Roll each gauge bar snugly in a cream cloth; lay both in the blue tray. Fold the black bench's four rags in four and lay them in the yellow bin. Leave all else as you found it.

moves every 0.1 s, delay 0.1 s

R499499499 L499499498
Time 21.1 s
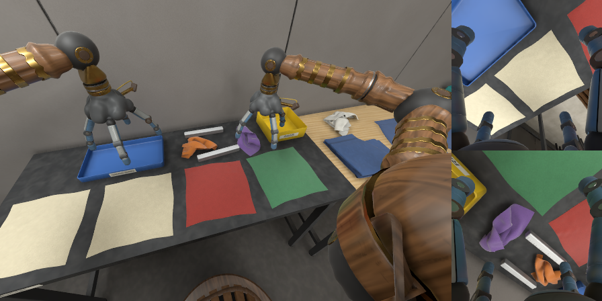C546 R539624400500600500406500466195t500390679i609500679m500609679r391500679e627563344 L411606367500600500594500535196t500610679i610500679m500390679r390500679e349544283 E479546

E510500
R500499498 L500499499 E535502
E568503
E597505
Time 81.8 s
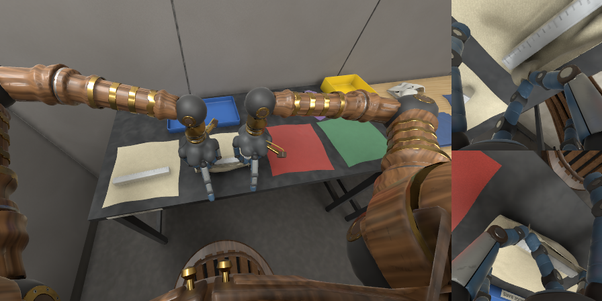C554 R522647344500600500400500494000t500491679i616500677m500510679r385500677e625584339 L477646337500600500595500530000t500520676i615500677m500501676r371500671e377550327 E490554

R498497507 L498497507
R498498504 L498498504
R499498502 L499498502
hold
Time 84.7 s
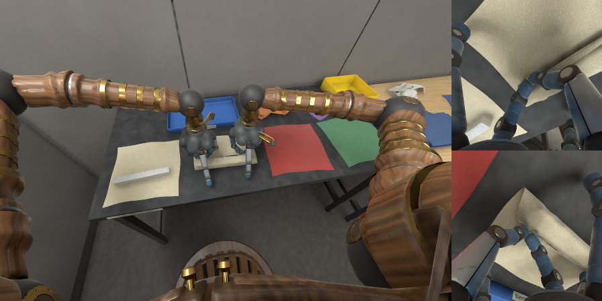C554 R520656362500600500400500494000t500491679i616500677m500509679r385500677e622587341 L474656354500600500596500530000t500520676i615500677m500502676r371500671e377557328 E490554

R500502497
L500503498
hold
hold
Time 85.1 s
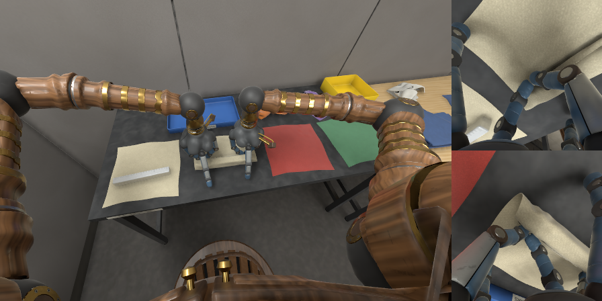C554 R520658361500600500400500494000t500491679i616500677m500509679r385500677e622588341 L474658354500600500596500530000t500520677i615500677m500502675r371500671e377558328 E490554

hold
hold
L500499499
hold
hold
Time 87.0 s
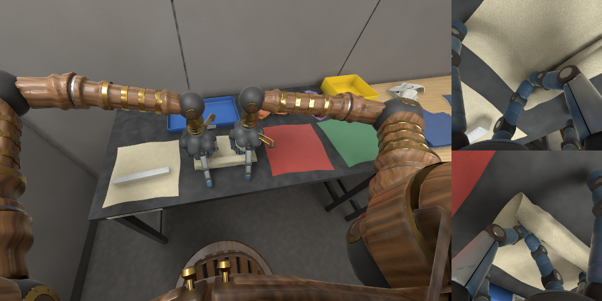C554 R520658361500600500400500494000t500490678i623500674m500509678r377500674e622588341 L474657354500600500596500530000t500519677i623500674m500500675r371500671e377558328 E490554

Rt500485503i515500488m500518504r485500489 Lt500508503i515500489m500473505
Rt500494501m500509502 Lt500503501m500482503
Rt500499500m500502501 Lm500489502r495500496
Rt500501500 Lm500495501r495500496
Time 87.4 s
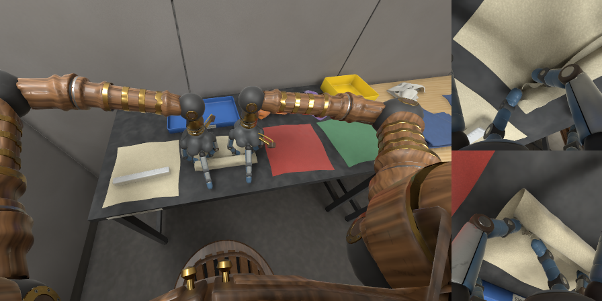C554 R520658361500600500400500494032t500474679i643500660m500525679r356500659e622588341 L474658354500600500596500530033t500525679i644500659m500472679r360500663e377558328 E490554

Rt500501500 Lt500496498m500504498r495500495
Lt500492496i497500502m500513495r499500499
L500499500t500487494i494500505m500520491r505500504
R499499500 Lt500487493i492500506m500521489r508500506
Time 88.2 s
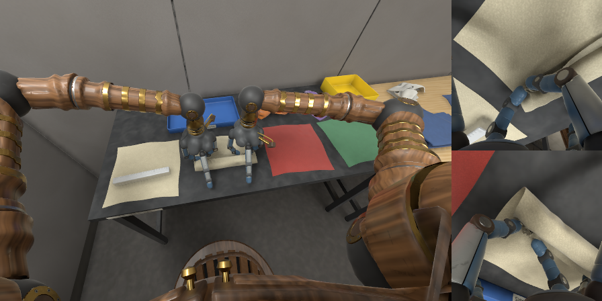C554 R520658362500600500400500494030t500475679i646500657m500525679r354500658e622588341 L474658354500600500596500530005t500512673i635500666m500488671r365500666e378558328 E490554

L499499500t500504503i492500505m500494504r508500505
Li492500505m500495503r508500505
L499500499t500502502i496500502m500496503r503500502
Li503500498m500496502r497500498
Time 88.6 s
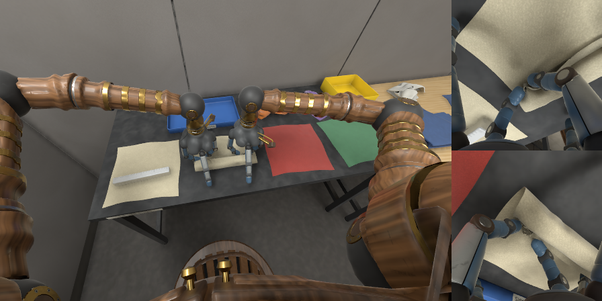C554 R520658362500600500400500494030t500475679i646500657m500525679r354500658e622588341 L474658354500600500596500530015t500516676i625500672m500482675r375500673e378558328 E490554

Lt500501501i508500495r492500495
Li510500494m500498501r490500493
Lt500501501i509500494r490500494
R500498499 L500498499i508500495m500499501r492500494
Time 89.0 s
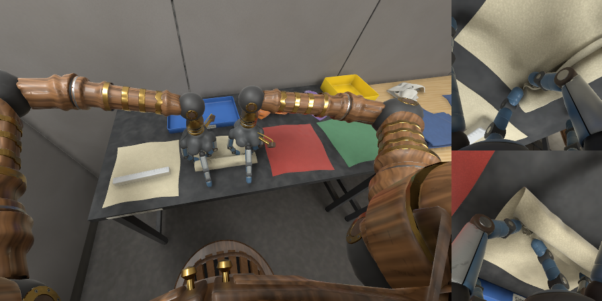C554 R520658362500600500400500494030t500475679i646500657m500525679r354500658e622588341 L474658354500600500596500530020t500517678i631500669m500478677r370500669e377558328 E490554

R500495500 L499495500i507500495r494500496
R500492501 L498492500r495500496
R500488502 L497488501i503500497
R502485503 L496485502i503500498r495500495
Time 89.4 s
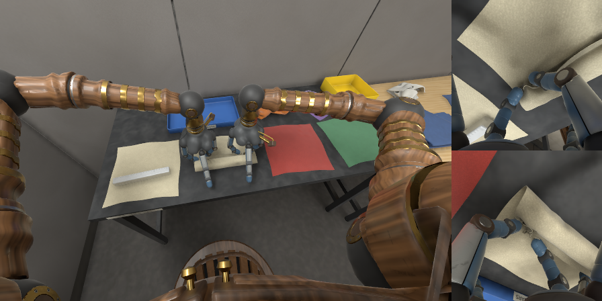C554 R520656362500600500400500494030t500475679i646500657m500525679r354500658e622587341 L474656354500600500596500530022t500518679i640500663m500477678r361500664e377557327 E490554

R505484502 L494483502
R508484500 L491483501t500506500i504500496m500499500r495500496
R510484500 L488484500t500507500i503500497m500498500r495500496
R512486499 L487486498i503500497
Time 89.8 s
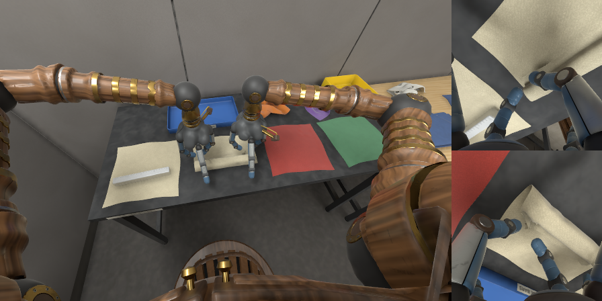C554 R523649363500600501400500494030t500475679i646500657m500525679r354500658e625583340 L471649356500600501596500530025t500521678i643500661m500477678r359500662e373551324 E490554

R512486498 L486486499i503500497r496500496
R512486498 L486486499r498500498
R512486498e510490494 L486486498
R512487499 L487487498i503500497
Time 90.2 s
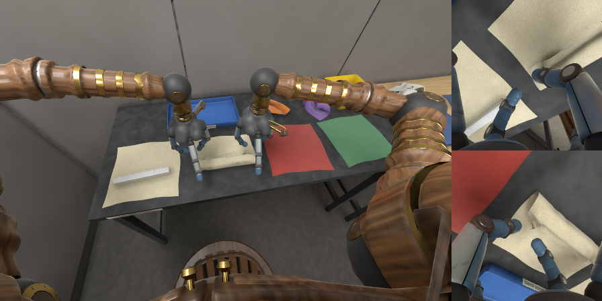C554 R528643363500600501400500494030t500475679i646500657m500525679r354500658e628581337 L465643356500600501595500530030t500525679i641500662m500475678r355500658e370548321 E490554

R511488499 L488488499i503500497
R509491498 L490490499i503500497
R506493499 L493493499i503500497
R503495499 L495496499i507500494
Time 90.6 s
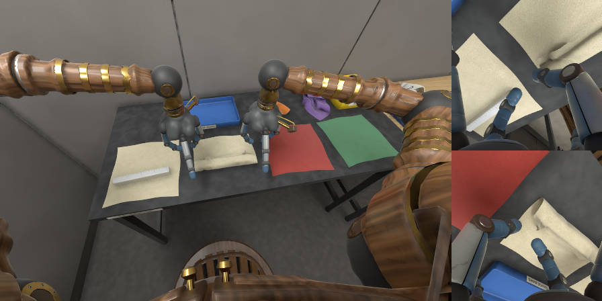C554 R533639363500600500400500494030t500475679i646500657m500525679r354500658e633577334 L460638355500600500596500530030t500525679i639500663m500475678r354500658e366545317 E490554

R501497499 L497498499
Li508500493
L500499499i503500497
hold
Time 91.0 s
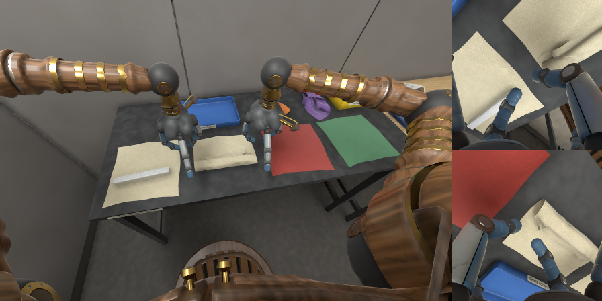C554 R534637363500600500400500494030t500475679i646500657m500525679r354500658e633577334 L459637355500600500596500530030t500525679i645500658m500475678r354500658e365545316 E490554

hold
R500499499 Lt500501500m500498500
R504500499500498500500 L503500497t500507500m500493500
R508500500500496500500 L507501495501501500500t500512500m500488500
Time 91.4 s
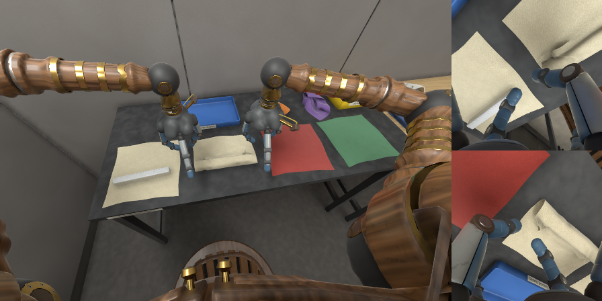C554 R534637363500600500400500494030t500475679i646500657m500525679r354500658e633577334 L459637355500600500596500530031t500525679i646500657m500475678r354500658e365544316 E490554

R513500500500494500500 L511501493501502500500t500516500m500484500
R517501500500493500500 L515501492501502501500t500517501m500482501
R519502500500492500500 L517502491501503501500t500517500m500481500
R520501501500491500500 L518502490502503500500t500517500m500481500
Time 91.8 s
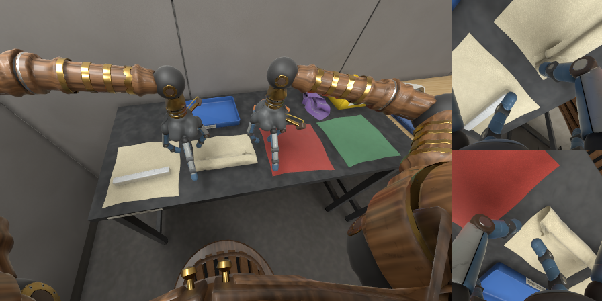C554 R539638363500600500401500486030t500475679i646500657m500525679r354500658e638577329 L464638353499600501596500528064t500543679i646500657m500459678r354500658e368544319 E490554

R520501501500491500500e512498486 L518502490502502500500t500517500m500482500
R520501500500491499500e513497486 L517502490502502500500t500511500
R520501501500491499500e511499487 L517502490501503500500
R520501501500491500500e512500485 L517502490501503500500
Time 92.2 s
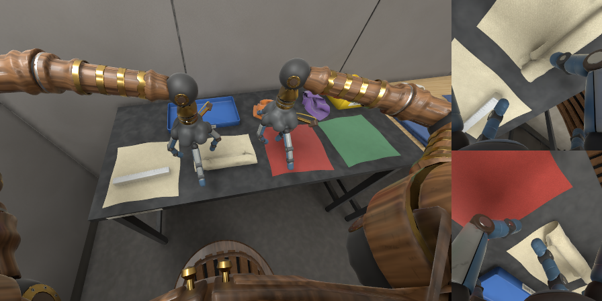C554 R548639364500600500404500472030t500475679i646500657m500525679r354500658e643577322 L472639349499600504597500524106t500563679i646500657m500438679r354500658e374544323 E490554

R520502501500491500500 L518502490502503500500
R520502500501491499500 L518503490502503500500
R520501500501491499500 L517503490501502500500
R520501501500491500500 L517503490501502500500
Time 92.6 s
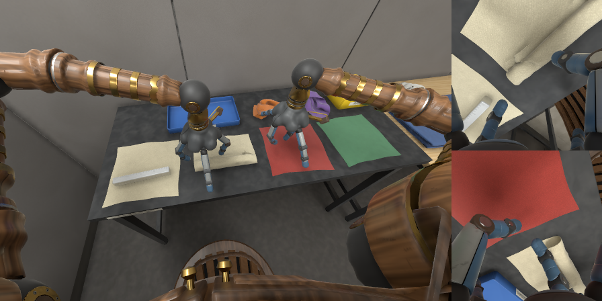C554 R558640365500600500409500458030t500475679i646500657m500525679r354500658e649577315 L480640345499600507598500519110t500564679i646500657m500435679r354500658e381545328 E490554

R520501501500491500500 L518504491502502500500
R521501501500491499500 L518506492501502500500
R520501501500491499500 L518507493
R520501501500491500500e508497486 L517508495
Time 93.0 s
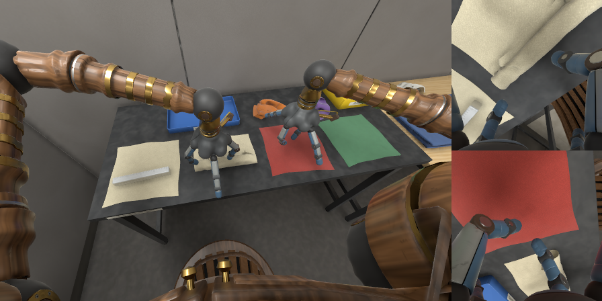C554 R568641366500600500417500444030t500475679i646500657m500525679r354500658e654577306 L489643342498600508599501516110t500565679i646500657m500435679r354500658e391547334 E490554

R520501501501491500500 L516508495
R520501501501491500500 L516509494
R520501500500491500500 L515511495
R520501501500491499500 L513513497
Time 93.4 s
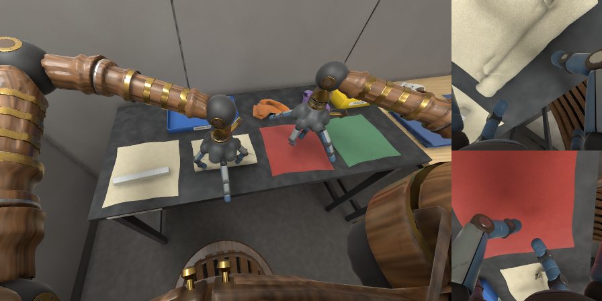C554 R576642366500600500425500434030t500475679i646500657m500525679r354500658e657576300 L496647340498600508599501516110t500565679i646500657m500435679r354500658e397549337 E490554

R520501501500491499500 L508516498
R519501500500491500500 L503518499
R517501500500492500500 L501516500
R514501500500494499500 L499513500
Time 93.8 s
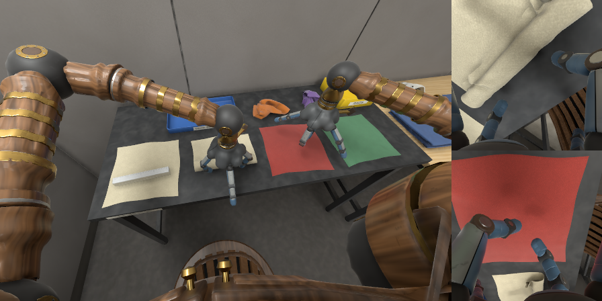C554 R585643367500600500435500424030t500475679i646500657m500525679r354500658e659576294 L500654339498600508599501516110t500565679i646500657m500435679r354500658e401554339 E490554

R510500500501496499500e502498495 L499509500
R506499500501497500500e501497497 L499506500
R502499499
hold
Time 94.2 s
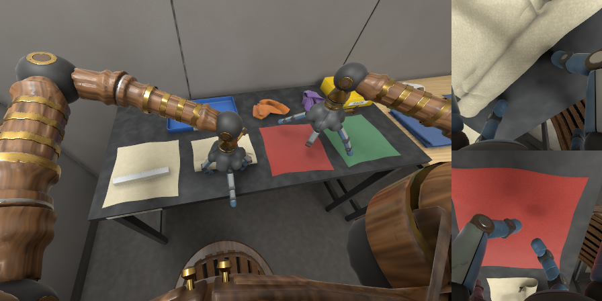C554 R591644368500600500441500419030t500475679i646500657m500525679r354500658e661576290 L500659340498600508599500516110t500565679i646500657m500435679r354500658e402557340 E490554

hold
hold
L499499500
L499499501
L499499502
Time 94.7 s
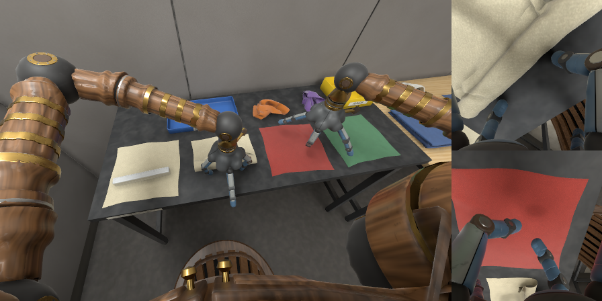C554 R591644368500600500441500419030t500475679i646500657m500525679r354500658e661576290 L500659340498600508599500516110t500565679i646500657m500435679r354500658e402557340 E490554

L498498503
L498498503
L498497503
L499496503
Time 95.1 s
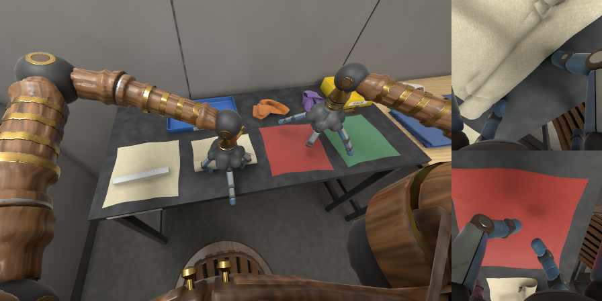C554 R591644368500600500441500419030t500475679i646500657m500525679r354500658e661576290 L499659342498600508599500516110t500565679i646500657m500435679r354500658e401557339 E490554

L499496503
L499496503
L498495503
L498495502
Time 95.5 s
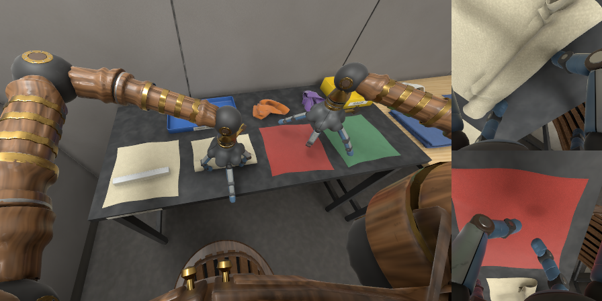C554 R591644368500600500441500419030t500475679i646500657m500525679r354500658e661576290 L499657344498600508599500516110t500565679i646500657m500435679r354500658e401556339 E490554

L499495502
L499495502
L499495502
L499496503
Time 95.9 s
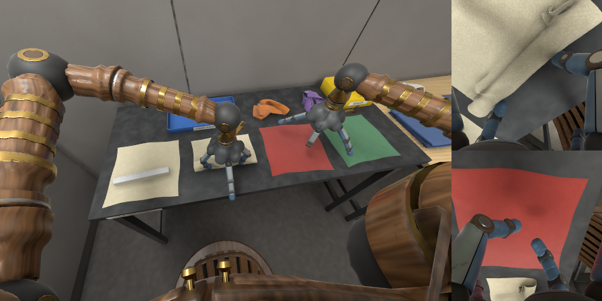C554 R591644368500600500441500419030t500475679i646500657m500525679r354500658e661576290 L499655345498600508599500516110t500565679i646500657m500435679r354500658e400555339 E490554

L499496503
L498497503
L498497502
L499498501
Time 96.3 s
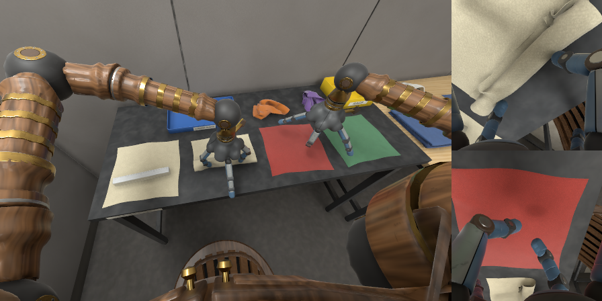C554 R591644368500600500441500419030t500475679i646500657m500525679r354500658e661576290 L499654347498600508599500516110t500565679i646500657m500435679r354500658e400554339 E490554

L499499501
hold
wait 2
Lt500501500
R497499500t500495500m500505500 L499497499t500494500m500505500
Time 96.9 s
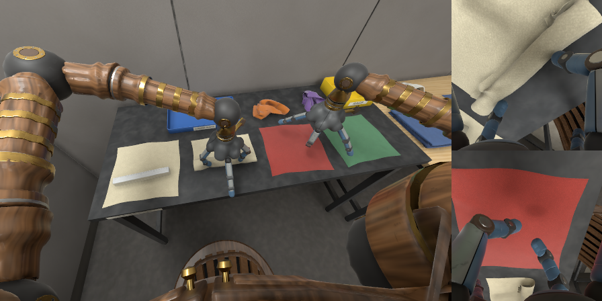C554 R591644368500600500441500419030t500475679i646500657m500525679r354500658e661576290 L499653347498600508599500516110t500565679i646500657m500435679r354500658e400554339 E490554

R492498501500501500500 L498494500t500489500m500511500
R487498503500502500500 L496491502t500488500m500512500
R482497504500502500500 L494488503t500488500m500512500
R478497505500503500500 L493485503t500488500m500512500
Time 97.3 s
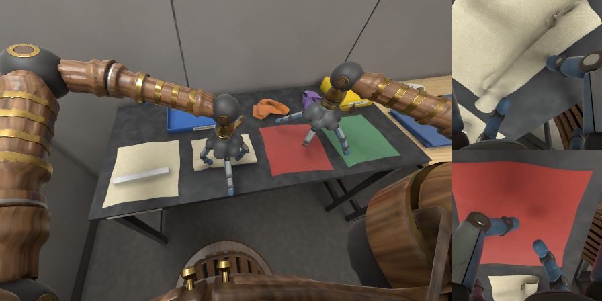C554 R586643369500600500440500420040t500470679i646500657m500530679r354500658e659576295 L497650348498600508599500516085t500551679i646500657m500447679r354500658e398551338 E490554

R476497506500503500500 L492484504t500488500m500512500
R475497507500503500500 L490486506500501500500t500488500m500512500
R475497507500503500500e487499525 L488489508499503500500t500488500m500512500
R475497507500503500500e487496525 L486493509499505500500t500495500m500512500
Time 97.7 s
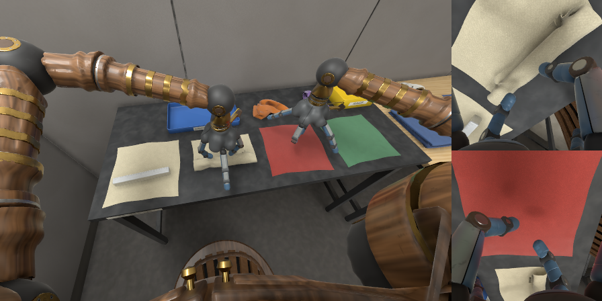C554 R576643372500600500436500423040t500470679i646500657m500530679r354500658e656577303 L494645351499600508599500515058t500538679i646500657m500460679r354500658e395548336 E490554

R475496507500503500500e486499524 L485496509499506500500t500495500m500506500
R475496507501503500500e485502523 L484497510499506500500t500499500
R475496507501503500500e486500522 L484497510499507500500t500489496i497500503m500513494r503500503
R475498506500503500500 L484499509499507500500t500498500i500500501m500502500r500500499
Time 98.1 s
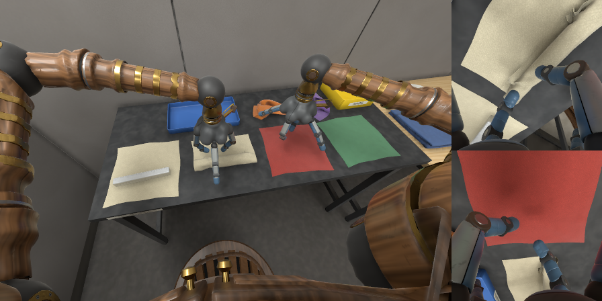C554 R564641376500600500432500427040t500470679i646500657m500530679r354500658e648575315 L487643356499600506600500504040t500530678i646500658m500470678r354500658e388548332 E490554

R475496507500504500500 L485498510499506500500t500495498i498500502m500507497r502500502
R475497507500504500500 L485498511499506500500t500503502i501500499m500496503r499500499
R475499505500503500500 L485498510498506500500r496500496
R475501505501502500500 L485497510498506500500m500496502r497500497
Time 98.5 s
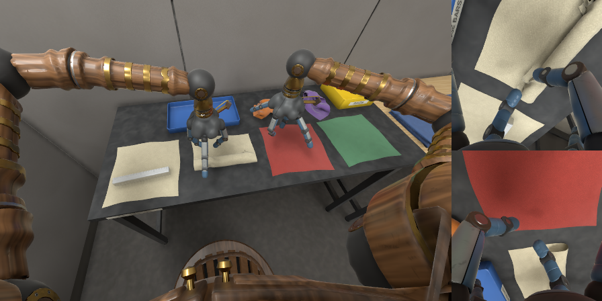C554 R554640380500600499428500431040t500470679i646500657m500530679r354500658e641575325 L481642361500600503600500494037t500529679i645500659m500472678r356500660e383548330 E490554

R475503505501502500500 L484497510499506500500r497500497
R475505503500502501500e482502518 L484498510499506500500r496500496
R475506502500502501500 L485499510499506500500
R475507503501503500500 L486500510499506500500
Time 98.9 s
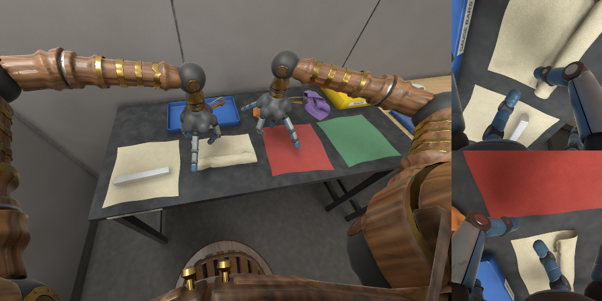C554 R543643382500600500426500433040t500470679i646500657m500530679r354500658e634577332 L474642366500600501599500484040t500529679i645500659m500470679r357500660e379549328 E490554

R475508503 L487502511499507501500
R476508502500502500500 L489505512499506501500
R476508502500502500500 L492509512500505500500
R476508502501502500500 L495512511500505500500
